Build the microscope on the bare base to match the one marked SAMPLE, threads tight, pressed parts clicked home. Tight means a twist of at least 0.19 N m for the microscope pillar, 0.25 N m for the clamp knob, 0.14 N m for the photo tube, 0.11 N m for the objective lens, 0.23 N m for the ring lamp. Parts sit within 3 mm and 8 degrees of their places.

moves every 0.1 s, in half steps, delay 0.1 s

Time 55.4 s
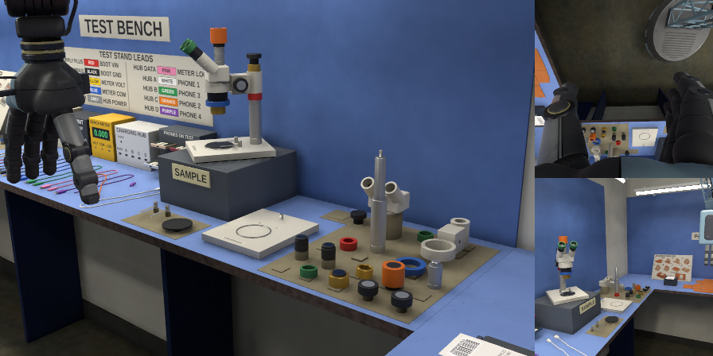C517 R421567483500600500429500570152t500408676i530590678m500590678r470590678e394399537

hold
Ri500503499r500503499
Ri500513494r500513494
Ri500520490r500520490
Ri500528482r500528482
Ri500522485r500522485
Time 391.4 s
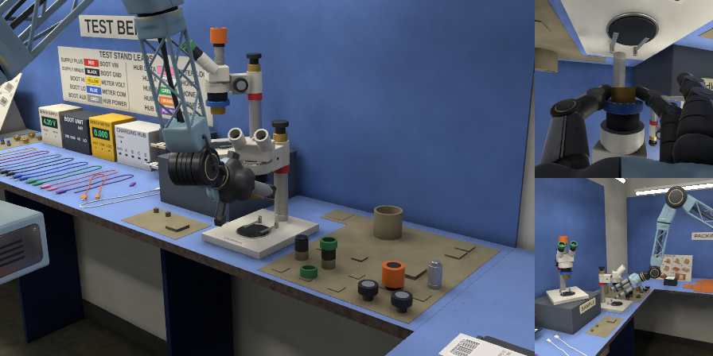C517 R491618613539547579410500544036t500469675i530595676m500528678r470594677e440474538

hold
hold
R498498500
hold
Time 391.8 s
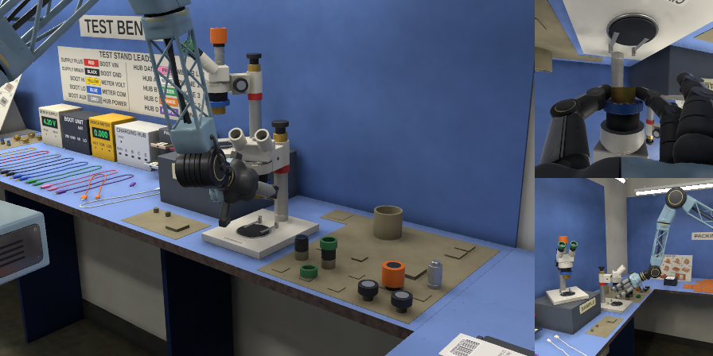C517 R491618613536547580409499541036t500469675i530595676m500527678r470594677e443474536

hold
hold
hold
R500498500498486500500
R500498498498476500500e540502473
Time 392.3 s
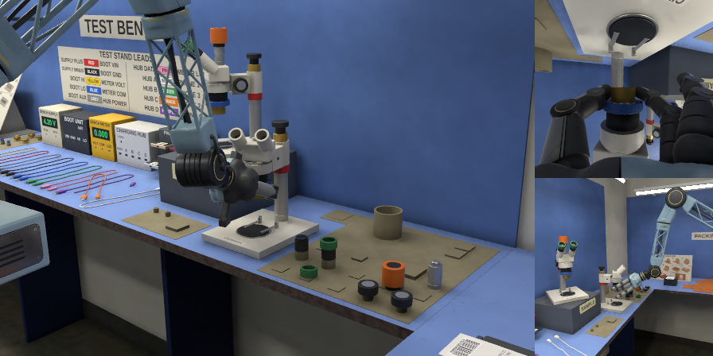C517 R491618613536547581409499541035t500468675i530595676m500527678r470594677e443474536

R503500497500478500500
hold
R498498501500494498500
hold
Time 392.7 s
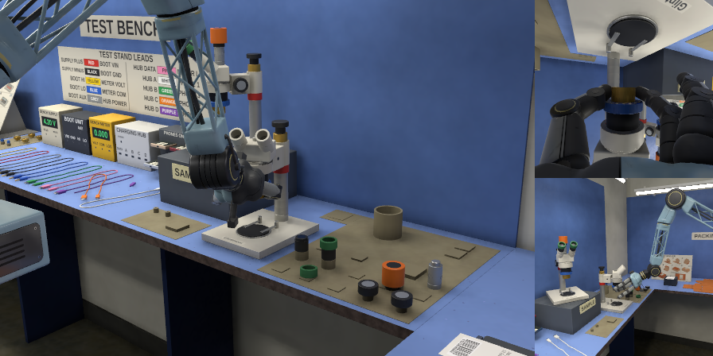C517 R492618613527548584405499531035t500469675i530595676m500527678r470594677e448474532

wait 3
Rt500507499m500487496
Rt500499500m500499500
Rm500501500
hold
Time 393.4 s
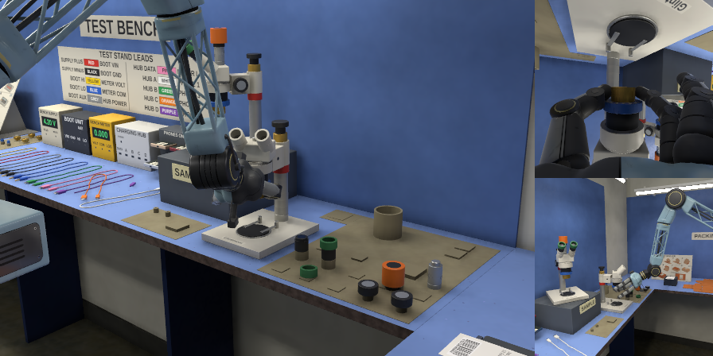C517 R491618613526547584405500530038t500467675i530595676m500528679r470594677e448474532

R500500502500498500500t500500499m500501500
Rm500501500
Rt500496500i500502499m500505500r500502499
Rt500490501i500515492m500510500r500516492
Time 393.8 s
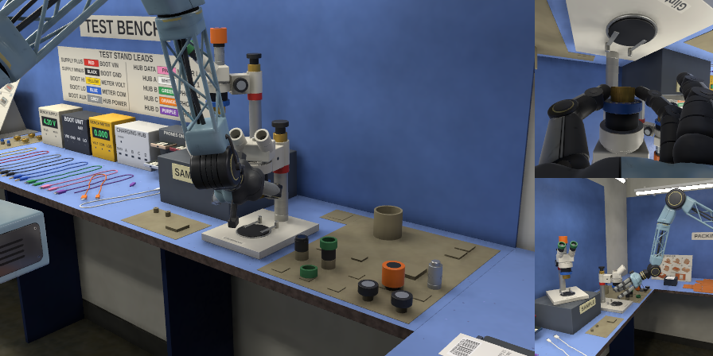C517 R491618613526547584404500529040t500466675i530595676m500529679r470594677e449474532

Rt500489501i500517491m500509499r500520489
R500500498t500492501i500516490r500521487
Rt500498500i500515489r500516488
Rt500502500i500513490
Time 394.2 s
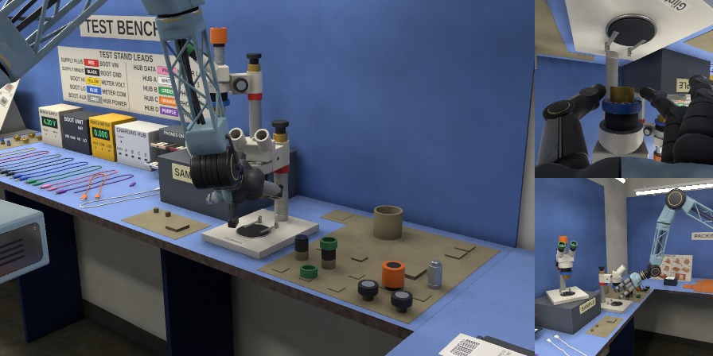C517 R491618613525547584404500529059t500456676i530612667m500538678r470615665e449474532

R498500491t500503500i500509493r500507494
R493500478i500505496
R486502457500502500500i500503498
R478508439500506500500
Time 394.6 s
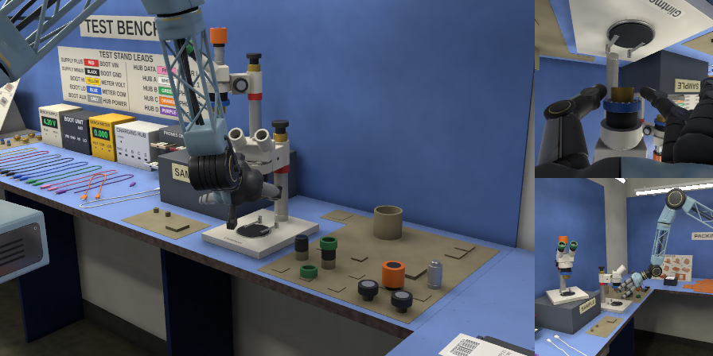C517 R490618610526547584404500529057t500459676i530623658m500539678r470624657e449474531

R466526432502516499500
R456550437503530497500
R456564446499538498500
R467560452491538504500
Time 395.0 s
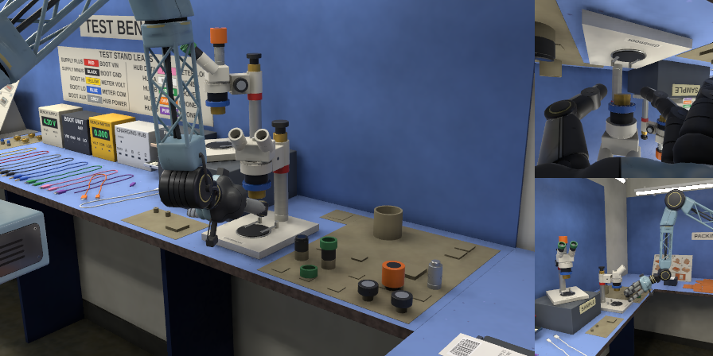C517 R484625597538546580409500542057t500459676i530625657m500539678r470625657e447476534

R486542457481530512500
R506520467472520520500
R519504474465512526500e483432454
R524494477462508529500e488428443
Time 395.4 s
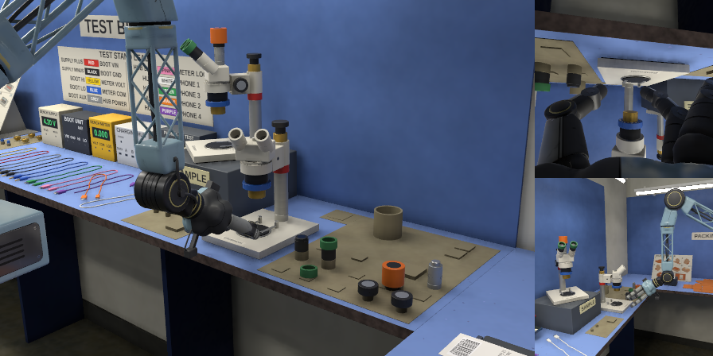C517 R482632589546560565419500558057t500459676i530625657m500539678r470625657e442477539

R527492476462506529500e494436443
R526492478462506529500e501450449
R526494478462506529500
R528494478461506531500
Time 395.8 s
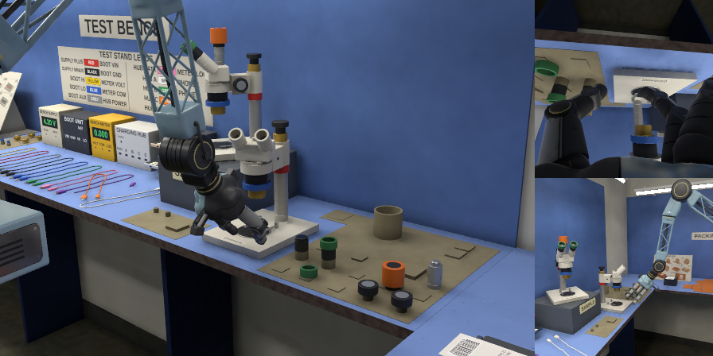C517 R486632583534583545421499562057t500459676i530625657m500539678r470625657e441464528

R530494479461506531500
R534492478461506531500
R541492477461506531500
R559490472466504529500
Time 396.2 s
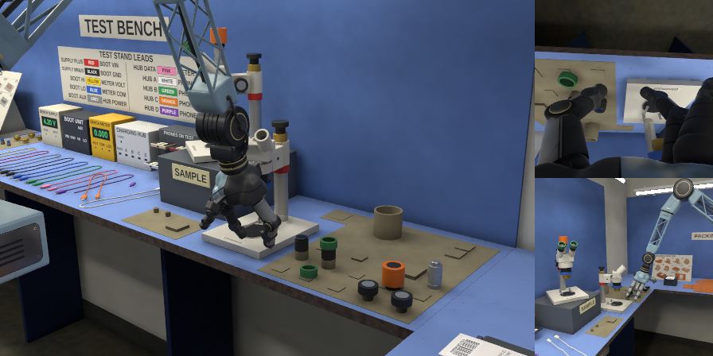C517 R491631578516597520424499565057t500459676i530625657m500539678r470625657e445462522

R578486470474502522500t500502500m500498500
R602480464483502516500t500505500m500495500
R617474463491500510500e561528464
R627472462t500505500m500495500
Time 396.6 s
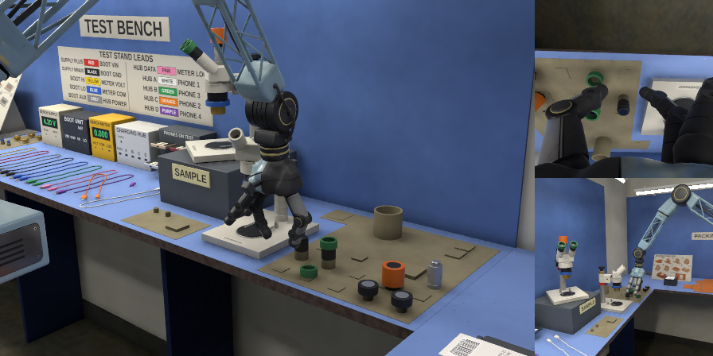C517 R507628572503600504425499566052t500461676i530625657m500536678r470625657e457467516

R627468464497498503500t500502500
R627462464m500500501
R625460463500500502500t500501500m500499500
R625462463t500507499i500498502m500490498r500498502
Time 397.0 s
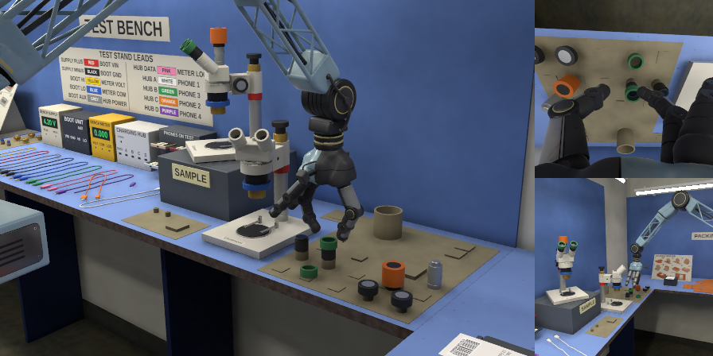C517 R533621565500600503424498565046t500464676i530625657m500534678r470625657e468472508

R623470463500498502500t500502500i500500499m500498500r500500499
R625486463500498502500
R620506464500498502500i500502498m500504501r500502498
R614522467i500505496r500505496
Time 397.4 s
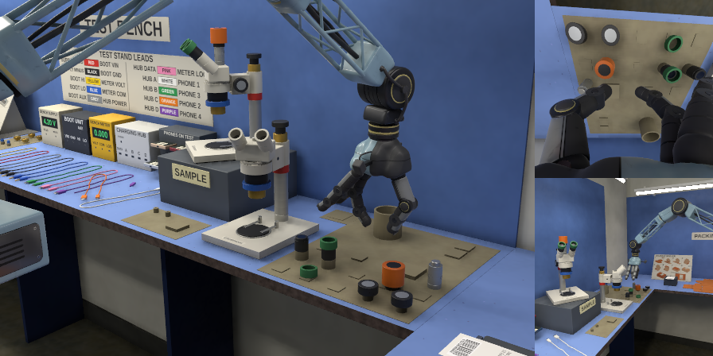C517 R558616558497600503423496564040t500467676i530621660m500531678r470621660e479481501

R600530472500500500500i500505496r500505496
R582530477500500500500t500499500i500503497r500503497
R562524483
R540516489
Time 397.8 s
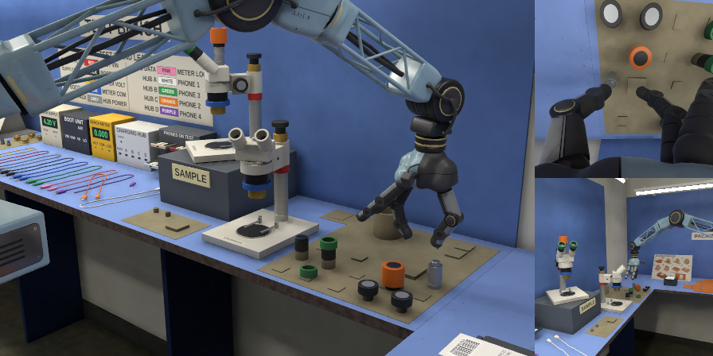C517 R577621553495600503423495564042t500466676i530624658m500532678r470624658e490499498

R522508495i500503497r500503497
R509504496
R502502499500500500500
hold
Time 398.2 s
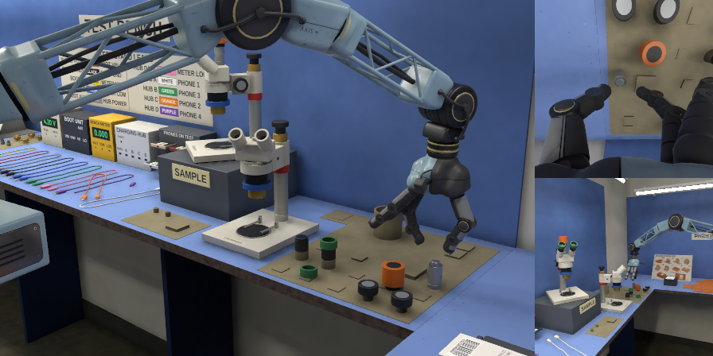C517 R582623551496600503423495564043t500466676i530622659m500532678r470622659e493505497

hold
hold
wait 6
R504514499
R507532498500498502500
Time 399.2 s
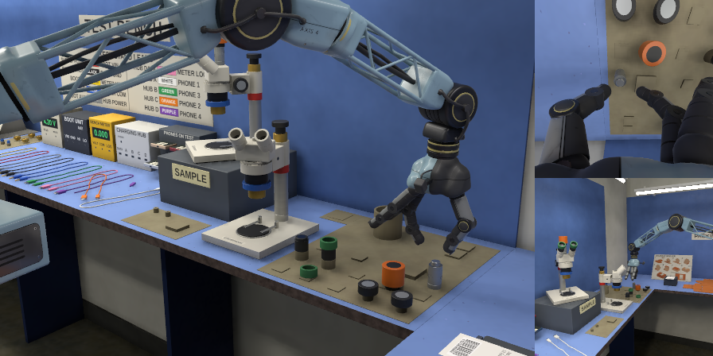C517 R582623551496600503423495564043t500466676i530622659m500532678r470622659e493506497

R507550498
R505556497
R502544499
R498532500
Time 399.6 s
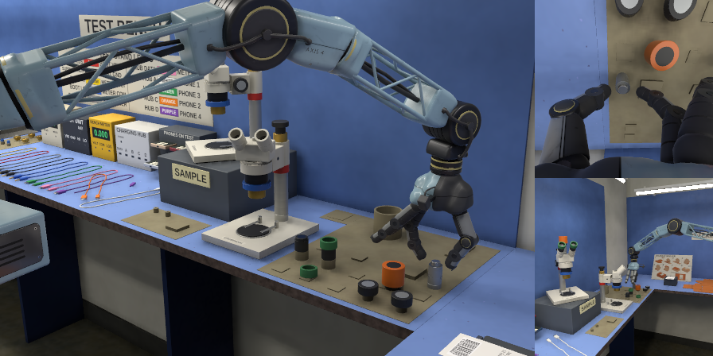C517 R583633551495600502422494563043t500466676i530622659m500532678r470622659e495513498

R500514500
hold
hold
Rt500501500i500502498m500498500r500502498
Rt500505500m500494500
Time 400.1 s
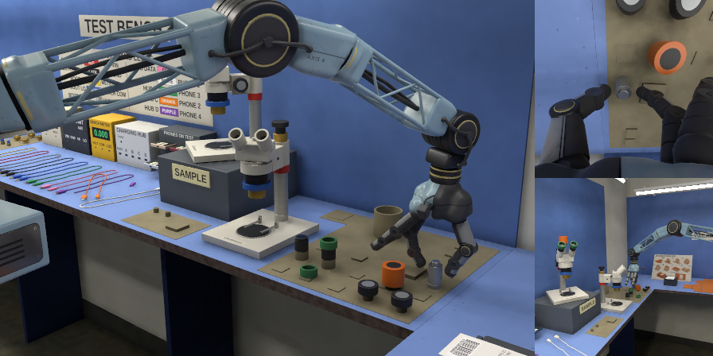C517 R583636551495600503422494563043t500466676i530622659m500532678r470622659e496515498

Rt500508500m500491500
Rt500511500i500503497m500489500r500503497
Rt500510500m500494500
Rt500505500m500494500
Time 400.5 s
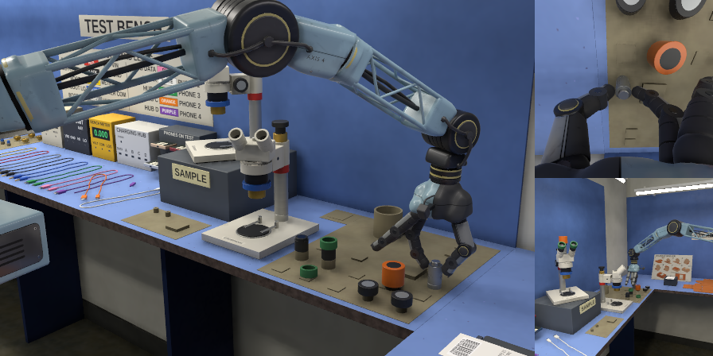C517 R583636551495600503422494563026t500474676i530621660m500523678r470621660e496515498

Rt500503499m500493497
Rt500509496i500500499m500480492r500500499
Rt500517493i500497503m500470486r500497503
Rt500520491i500494505m500469485r500494505
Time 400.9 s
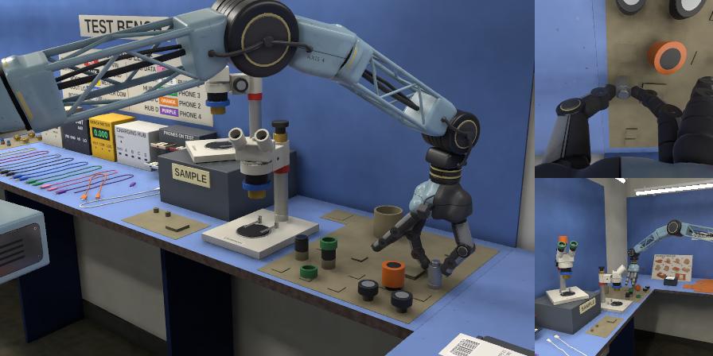C517 R583636551495600503422494563023t500475676i530619662m500521678r470619662e496515498

Rt500521492i500494505m500469486r500494505
Rt500520492i500493505r500493505
Ri500494504r500494504
Ri500496503r500496503
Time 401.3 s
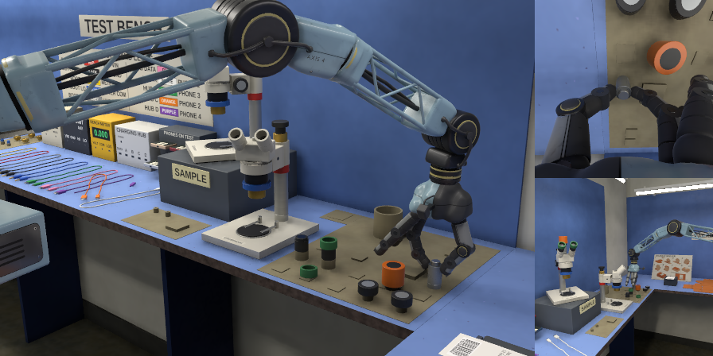C517 R583636551495600503422494563021t500476675i530611668m500521678r470611668e496515498

Ri500495503r500495503
R500496500
R500484500i500498501r500498501
R498468501i500497501r500497501
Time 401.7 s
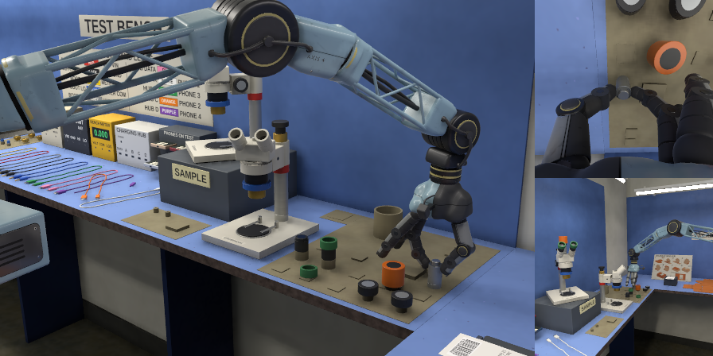C517 R583635551495600503422494563021t500476675i530605672m500521678r470605672e496515498

R495446503i500496502r500496502
R487430511
R465422530i500495503r500495503
R441424553
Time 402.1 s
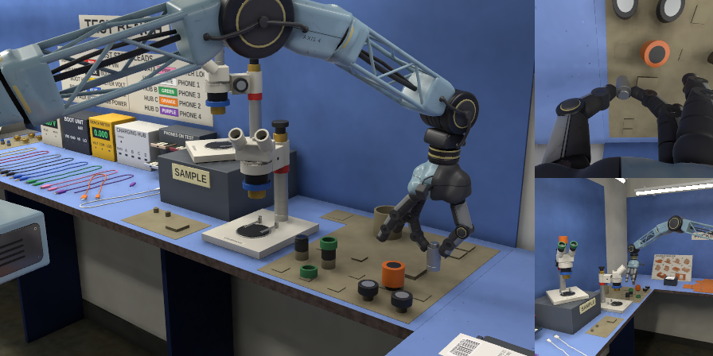C517 R581624552495600503423495563021t500476675i530602673m500520678r470602673e494508498

R423424569
R417422574
R417422574e444428535
R417422574
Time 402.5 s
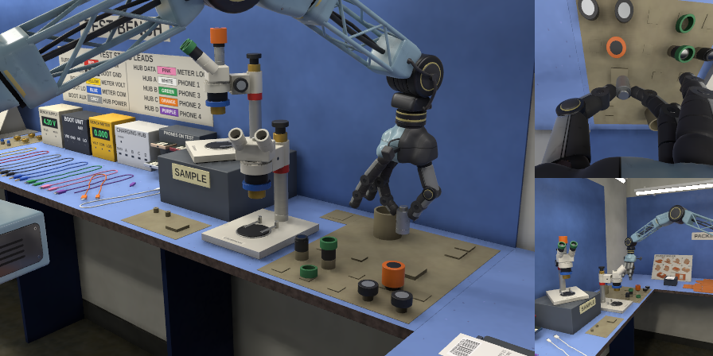C517 R566609566496600503423495563021t500476675i530598675m500521678r470598675e485492502

R417424576
R417422574
R420422573
R419422575
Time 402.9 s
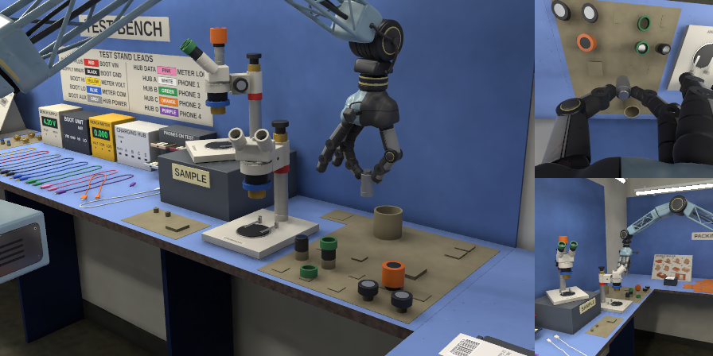C517 R549593581496600502423495563021t500476675i530598675m500521678r470598675e473479509

R417424574
R415424574
R413428573
R410436572500500500500
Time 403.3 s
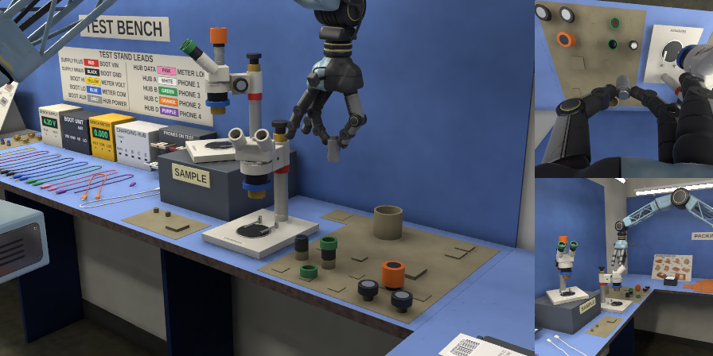C517 R530576597496600502423495563021t500476675i530598675m500520678r470598675e460468515

R400454568
R393466564502500500500
R393480557
R402490552
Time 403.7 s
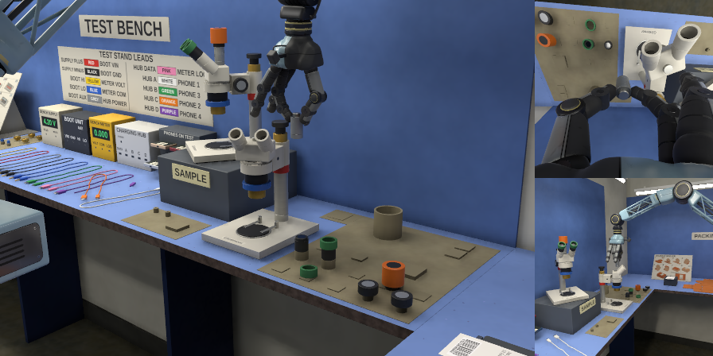C517 R509568610496600503423495563021t500476675i530598675m500520678r470598675e449462519

R419498542
R438500534
R460502521500500500500
R476502513
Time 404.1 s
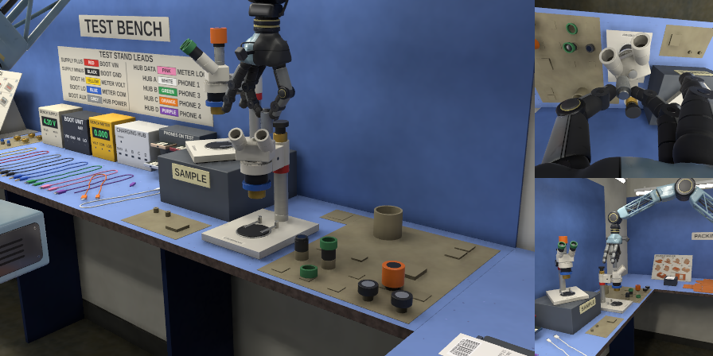C517 R497568617496600503423495563021t500476675i530598675m500520678r470598675e444460521

R488500505
hold
hold
R500500500
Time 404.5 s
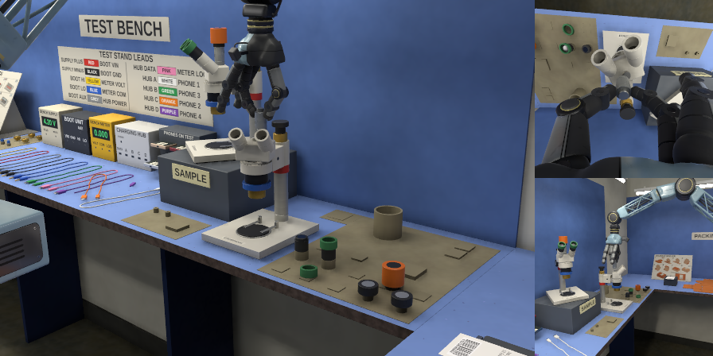C517 R494568618496600503423495563021t500476675i530598675m500520678r470598675e442460522

hold
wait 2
R492502500
R484506500502500500500
R484510500
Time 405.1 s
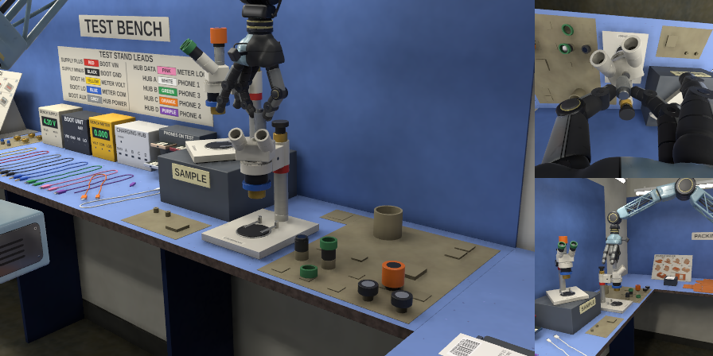C517 R493569618496600503423495563021t500476675i530598675m500520678r470598675e442460522

R490512498
R496510499
R500506500
hold
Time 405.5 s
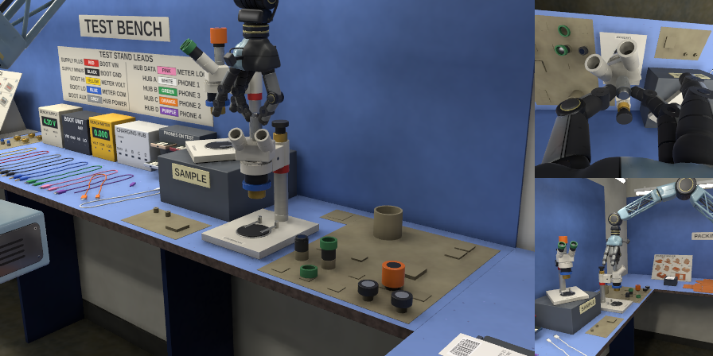C517 R491571618496600503423495563021t500476675i530598675m500520678r470598675e441459522

R500500500
hold
R498502501
hold
R498502500
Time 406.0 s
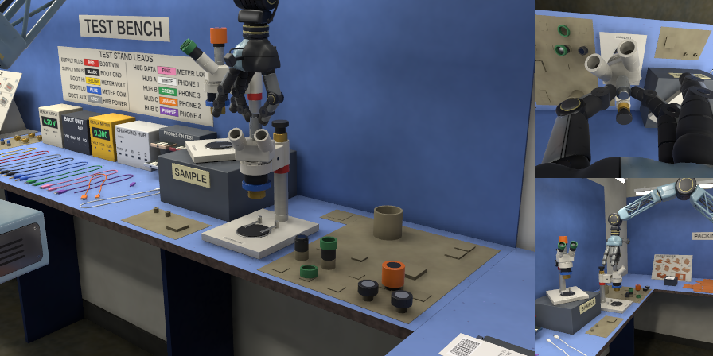C517 R491571618496600504423495563021t500476675i530598675m500520678r470598675e441459522

R500500498
R500500498
R502504499
R500506500
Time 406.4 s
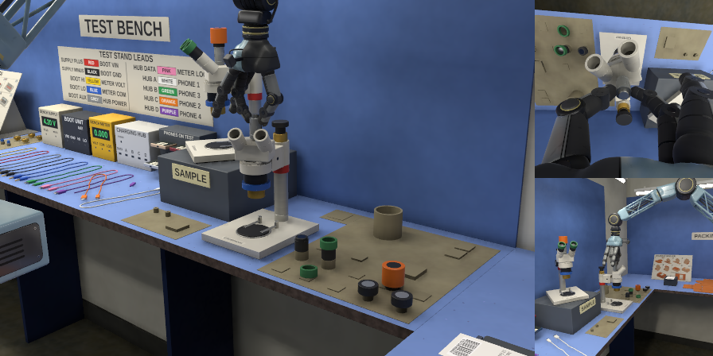C517 R491572618496600504423495563021t500476675i530598675m500520678r470598675e441459522

hold
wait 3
R500504500
R500506500500506500500t500519493m500471488
R502506500500538500500t500517494m500473489
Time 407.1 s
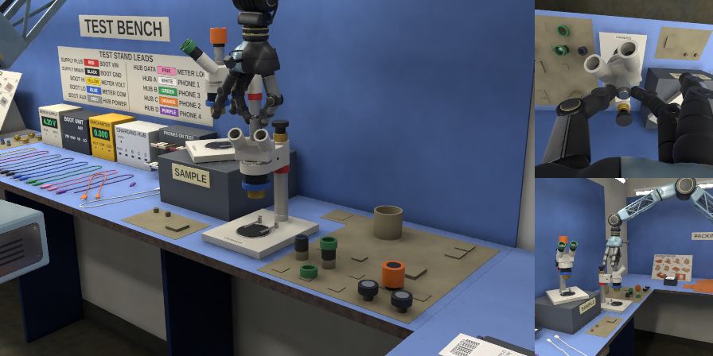C517 R491573618496600504423495563021t500476675i530598675m500521678r470598675e441459522

R502506500500574500500t500516494m500474490
R502506500500594500500m500475490
R502506499501598502500t500515495m500476491
R502506499501598502500e459496523
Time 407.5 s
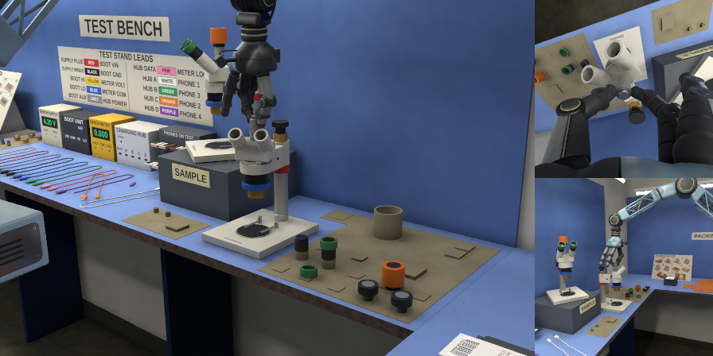C517 R491573618498600504455495589021t500476675i530598675m500521678r470598675e437458524

R502506499500596502500m500477491
R500506500500594500500t500514495
R502506499500594500500
R502506499500594500500m500478492
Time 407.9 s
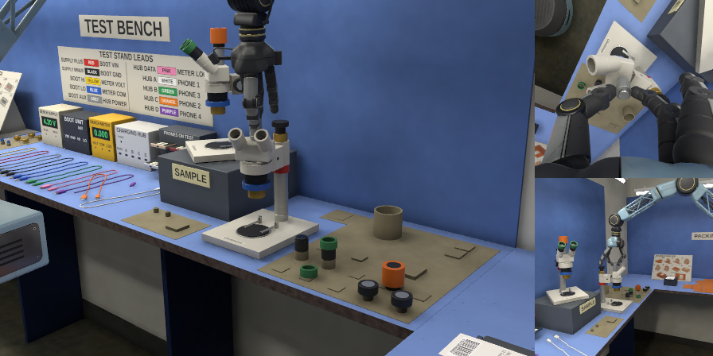C517 R492572618501600505521495598022t500476675i530598675m500521678r470598675e429457528

R502506499500594502500
R500506498501594502500
R500506498501594502500
R500506498500594500500
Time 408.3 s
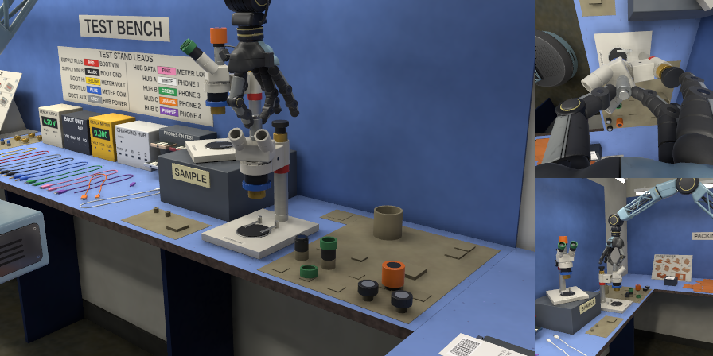C517 R492572618503600503577496564022t500476675i530598675m500521678r470598675e423458533

R500506498500596502500
R500506498500598502500
R501506496500598502500
R500506498500598502500
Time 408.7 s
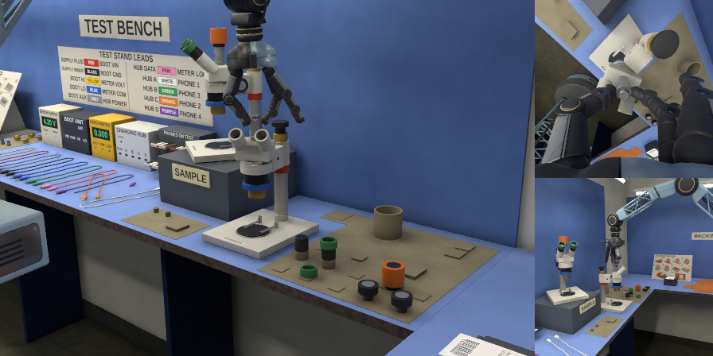C517 R492572618504600501600496502022t500476675i530598675m500521678r470598675e417460538

R500506498500598502500
R499506498500598502500
R499506498500598502500
R499506498500598502500
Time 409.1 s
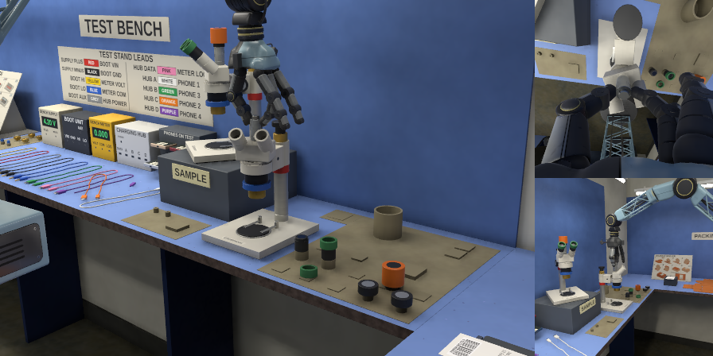C517 R492572618502600498573497432022t500476675i530598675m500521678r470598675e411465544

R499506498500598502500e476526529
R499506498500598502500t500509497m500486495
R499506498500598502500t500502499m500497499
R500506498501594502500t500499500m500501500
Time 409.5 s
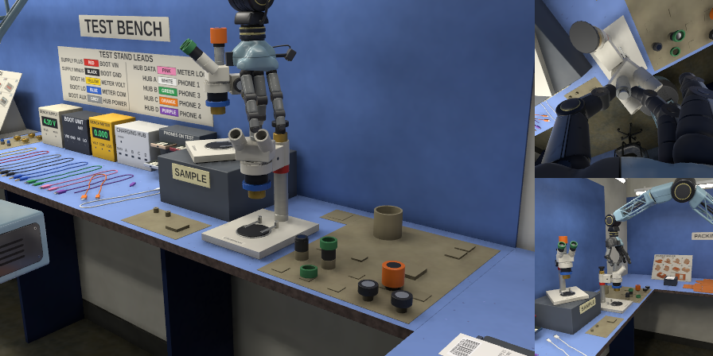C517 R492572618500600497521497402022t500476675i530598675m500521678r470598675e408469548

R499506498500542500500
R500504498498468500500m500501500
R500500498498418500500t500499500m500501500
R502500499500404498500t500497500m500504500
